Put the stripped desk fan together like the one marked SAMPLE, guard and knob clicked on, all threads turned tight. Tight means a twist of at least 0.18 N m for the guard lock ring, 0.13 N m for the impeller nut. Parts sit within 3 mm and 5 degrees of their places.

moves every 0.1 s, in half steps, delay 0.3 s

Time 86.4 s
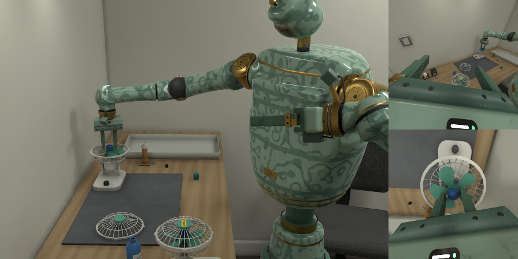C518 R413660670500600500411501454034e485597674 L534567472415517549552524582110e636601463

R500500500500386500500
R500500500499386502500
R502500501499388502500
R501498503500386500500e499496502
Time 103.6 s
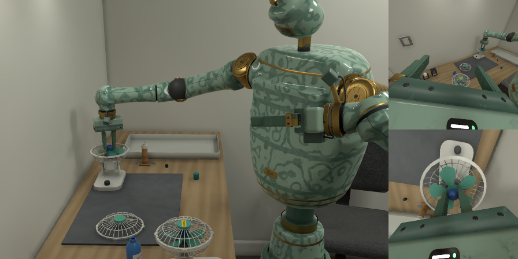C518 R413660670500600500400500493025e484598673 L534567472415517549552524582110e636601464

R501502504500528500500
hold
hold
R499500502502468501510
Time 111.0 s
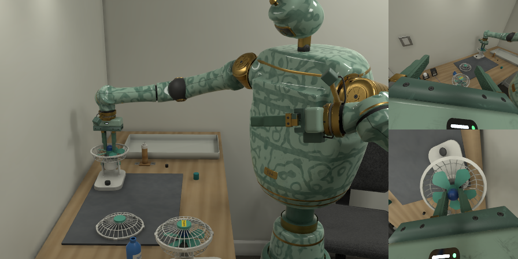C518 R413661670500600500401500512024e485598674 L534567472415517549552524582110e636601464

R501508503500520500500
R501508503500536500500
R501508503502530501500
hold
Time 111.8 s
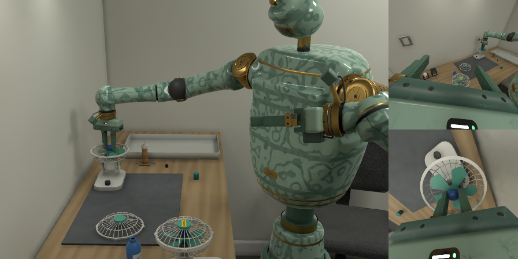C518 R413661670500600500405500530024e485598674 L534567472415517549552524582110e636601464

hold
hold
hold
hold
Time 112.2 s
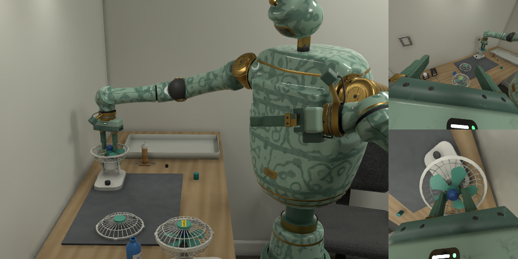C518 R413661671501600500405501531037e485598674 L533567472415517549552524582110e636601464

hold
R500478500500498500514
R504458495
R508456477496496501500
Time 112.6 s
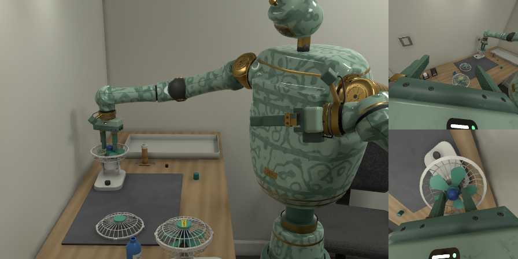C518 R413660671500600500405500531037e485598674 L533567472415517549552524582110e636601464

R515468452492494499500e505486517
R519482426488492498500
R524494407486488497500
R528506395484486499500
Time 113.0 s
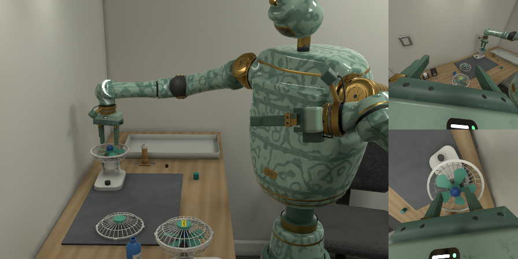C518 R415652664500600497404501528051e486595677 L534567472415517549552524582110e636601464

R529510394483486500500
R529514394481486500500
R529516394481486500500
R528520395481486500500
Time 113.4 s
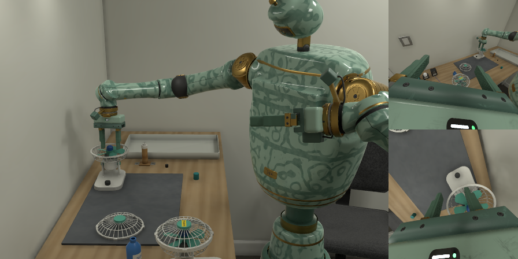C518 R419653645501599487402504519051e487597677 L533567472415517549552524582110e636601464

R529522394480486502500
R528522395480486502500
R527522397480484502500
R527526397480486504500
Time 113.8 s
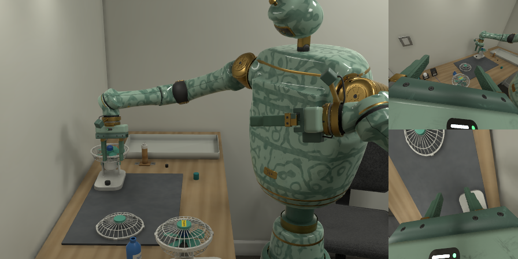C518 R425657623503597474401505509051e486603673 L533567472415517549552524582110e636601464

R527528397480486504500e504546459
R526530401482488504500e506546453
R522530406484490503500e504542451
R521530416486492504500
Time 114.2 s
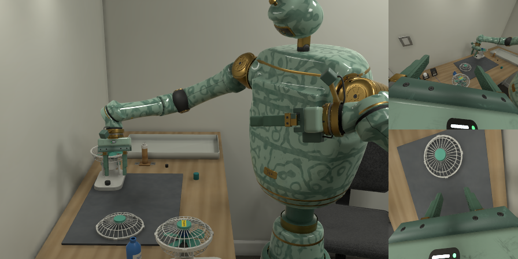C518 R432663598505591460400504496051e486611665 L534567472415517549552524582110e636601464

R519532428489492502500
R513528443490494503500
R510524459493496502500
R507518475496498501500
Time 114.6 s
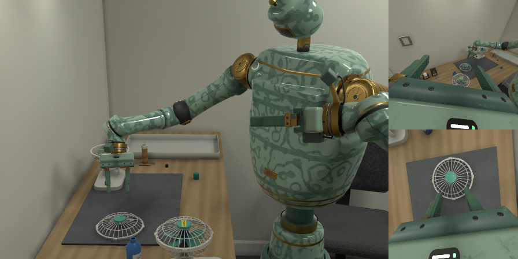C518 R436669582506588453401501490051e487618656 L533567472415517549552524582110e636602463

R504514489497498501500
R502506494
hold
hold
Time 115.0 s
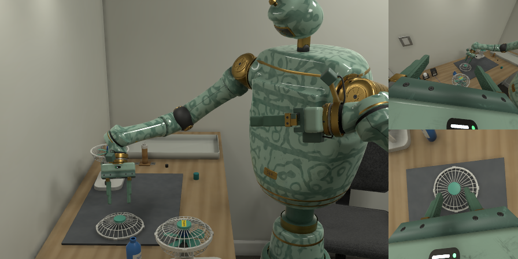C518 R437674576506586450401500488051e488621651 L534567472415517549552524582110e636602463

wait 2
R500512494
R501524485
R500532481
R500532481500502500500
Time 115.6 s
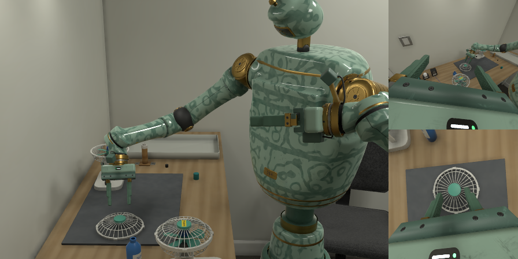C518 R437674576506586449401500487051e488622650 L534567472415517549552524582110e636602463

R501530485
R501524492
R501516496
R501510498
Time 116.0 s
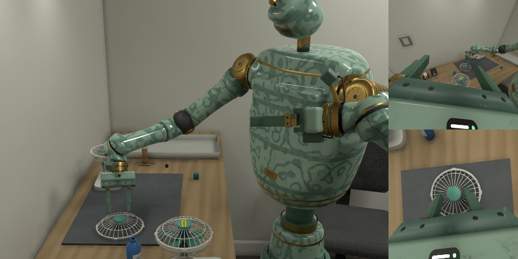C518 R437681572506586449401500488051e489624645 L533567472415517549552524582110e636602463

hold
R500500500
R500500500
hold
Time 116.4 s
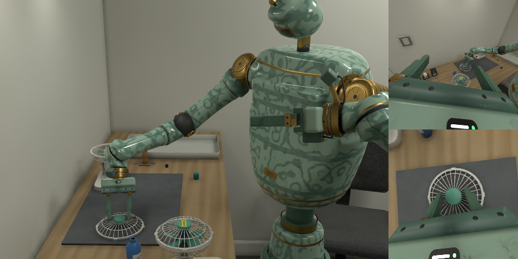C518 R437684571506586449401500488051e490625644 L534567472415517549552524582110e636602463

hold
R500498500500500500460
R500498500500500500460
R502500501500500500460
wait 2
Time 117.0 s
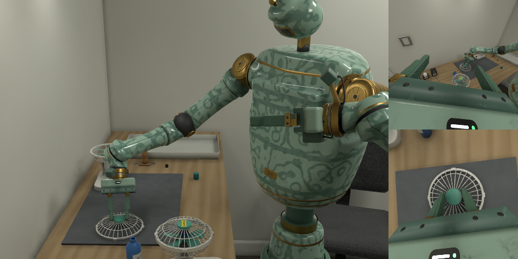C518 R437684571506586449401500488038e489625644 L534567472415517549552524582110e636602463

hold
hold
R500500500
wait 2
R499480504
R498460512500502500500
R492442535500506500500
R488438559500510500500
R483438574500512500500
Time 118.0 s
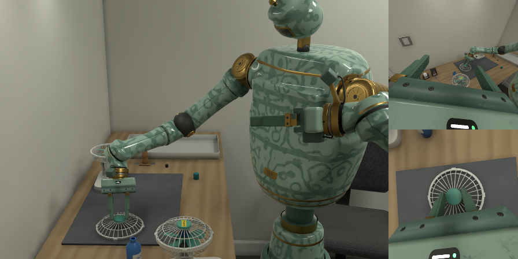C518 R437682571506586449401500489038e489624646 L533567472415517549552524582110e636602463

R480442582500512500500
R479446586503512499500
R480448588503512499500
R480450588500514500500
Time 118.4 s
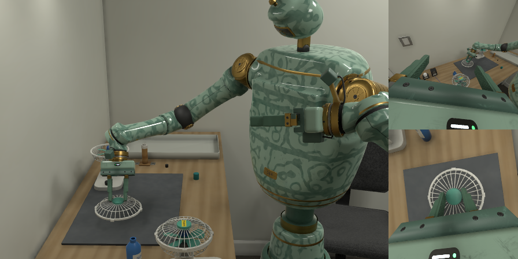C518 R434669584501586449400499496038e489618660 L534567472415517549552524582110e636602463

R479452590500514500500
R477454590500514500500
R477454591500516500500e514460550
R478458592500516500500e516462546
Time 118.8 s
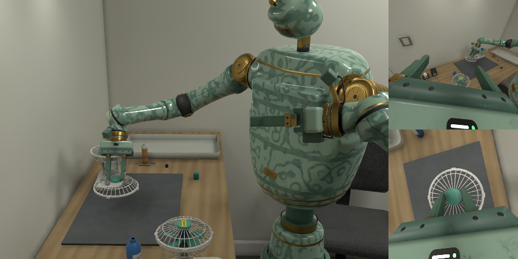C518 R429658603496587450400499506038e490609674 L534567472415517549552524582110e636602463

R478460594502516501500
R478460592500514500500
R477460591500514500500
R478464594500514500500
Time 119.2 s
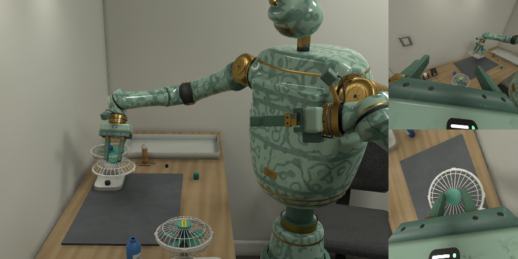C518 R424648625490587451402499519038e494600684 L534567472415517549552524582110e636602464

R478466594500514500500
R475468595500514500500
R476474593500512500500
R479482584500510500500
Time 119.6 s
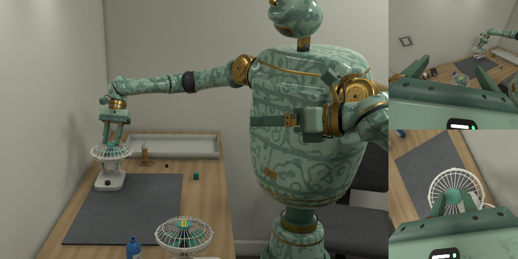C518 R419641642485587452404499528038e497590691 L534567472415517549552524582110e636602464

R483488574499508502500
R487496557499508502500
R491506544500506500500
R493510525
